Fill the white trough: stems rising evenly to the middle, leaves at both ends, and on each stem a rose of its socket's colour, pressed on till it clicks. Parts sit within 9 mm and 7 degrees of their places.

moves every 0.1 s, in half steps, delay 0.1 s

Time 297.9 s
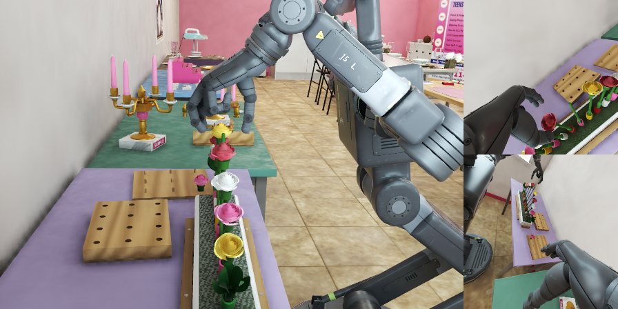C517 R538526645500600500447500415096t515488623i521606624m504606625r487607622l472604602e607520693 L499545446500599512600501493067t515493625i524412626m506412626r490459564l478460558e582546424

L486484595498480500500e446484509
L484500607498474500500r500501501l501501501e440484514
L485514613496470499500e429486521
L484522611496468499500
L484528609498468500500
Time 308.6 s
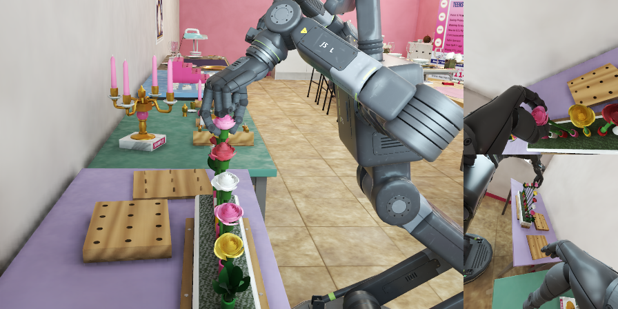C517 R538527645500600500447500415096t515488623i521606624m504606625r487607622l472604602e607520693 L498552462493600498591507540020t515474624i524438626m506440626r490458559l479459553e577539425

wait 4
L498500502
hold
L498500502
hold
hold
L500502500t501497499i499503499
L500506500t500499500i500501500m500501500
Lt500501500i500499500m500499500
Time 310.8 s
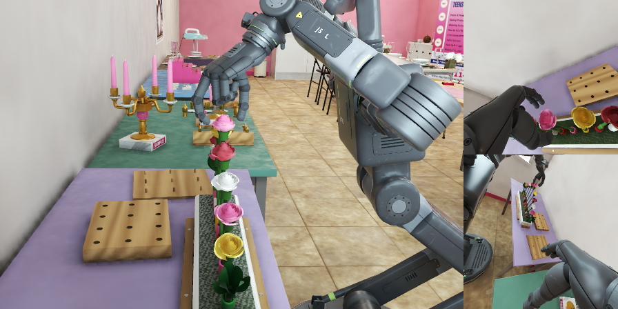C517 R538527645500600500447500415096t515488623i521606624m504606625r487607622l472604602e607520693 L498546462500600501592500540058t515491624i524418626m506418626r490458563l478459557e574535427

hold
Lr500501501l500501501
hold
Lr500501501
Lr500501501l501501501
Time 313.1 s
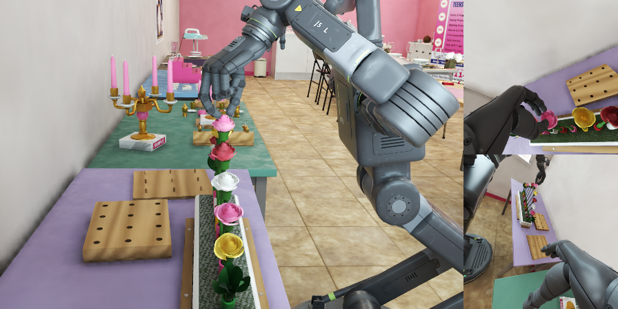C517 R538527645500600500447500415096t515488623i521606624m504606625r487607622l472604602e607520693 L498544462501600502592499540014t515467624i523438625m506438625r490460566l479461559e573534427

L502510502
L502512502
L500512500
L500514500
L500514500
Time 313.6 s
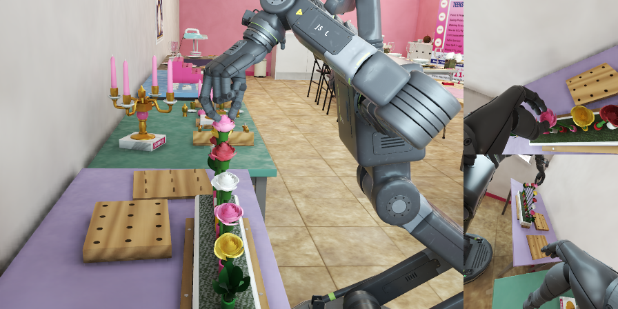C517 R538527646500600500447500415096t515488623i521606624m504606625r487607622l472604602e607520693 L499546463500600501592500540017t515469625i524438625m506436625r490460566l479461559e574535427

hold
L498514498t499499499
L498514498498500498500m501502501
hold
L498512498500500498500t500498500m500500501
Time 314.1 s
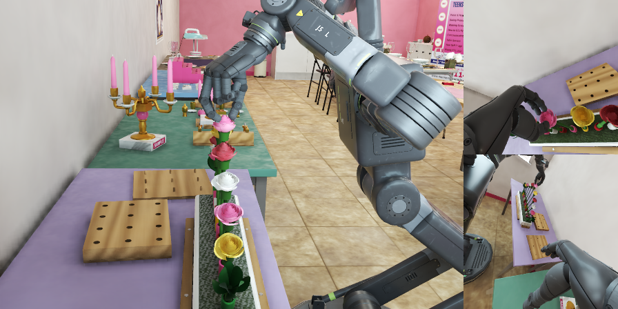C517 R538527646500600500447500415096t515488623i521606624m504606625r487607622l472604602e607520693 L499546463500600500592500540018t515470624i524438625m507437625r490460566l479461559e574535427

Lt500493499i499502500m500501500r500500499l500500499
Lt500492498i499503499m499501499r500500497l500500498
Lr500500498
L500500498t500497499i500499500m500499500r500500498
L500480500t500511501i500487501m501488501r500500501
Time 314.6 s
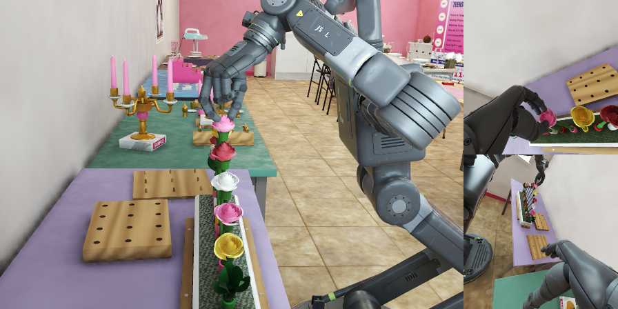C517 R538527646500600500447500415096t515488623i521606624m504606625r487607622l472604602e607520693 L499546463500600500591500540017t515469624i524438625m506436624r490460564l479461558e574535427

L505460505t500525501i502475501m500477501r500500502l500500502e493474507
L514444514t500527501i500475500m500476500e493466509
L527438524e493462511
L536436533
L536440533m500499500
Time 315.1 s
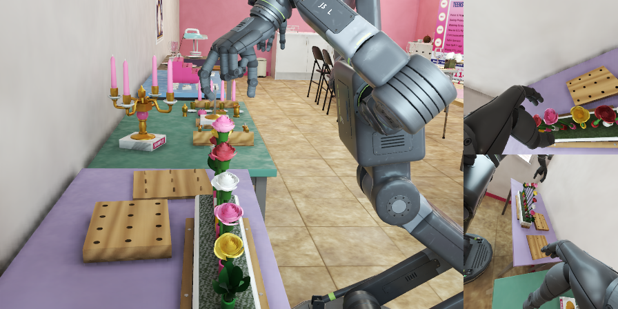C517 R538527645500600500447500415096t515488623i521606624m504606625r487607622l472604602e607520693 L503534466500600500592500540071t515496625i524410626m506410625r490460566l479461559e572529428

L529452526
L516470514
L505486507
hold
hold
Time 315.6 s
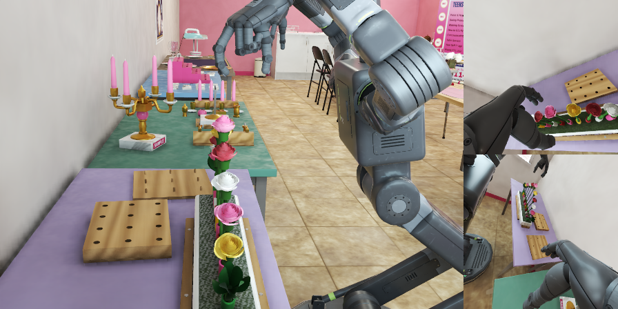C517 R538527646500600500447500415096t515488623i521606624m504606625r487607622l472604602e607520693 L508525471500600500591500540072t515497625i524410626m506409625r490460566l479461559e571522431

hold
hold
hold
hold
hold
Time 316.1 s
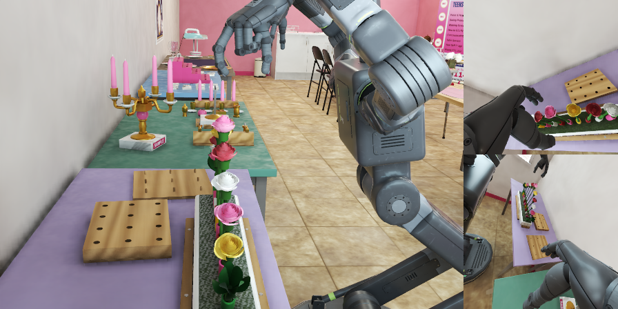C517 R538527645500600500447500415096t515488623i521606624m504606625r487607622l472604602e607520693 L508525471500600500592499540072t515497625i524410626m506409625r490460566l479461559e571522431

hold
hold
hold
hold
hold
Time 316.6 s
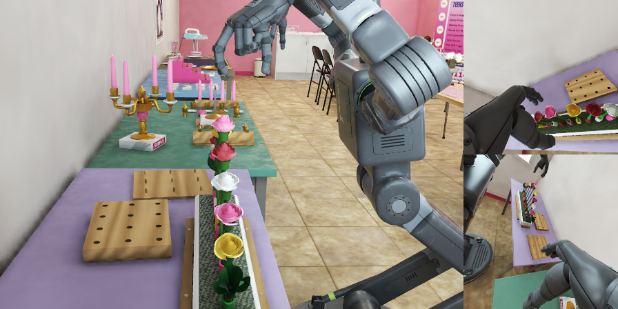C517 R538527645500600500447500415096t515488623i521606624m504606625r487607622l472604602e607520693 L508525471500600500592499540072t515497625i524410626m506409625r490460566l479461559e571522431

done
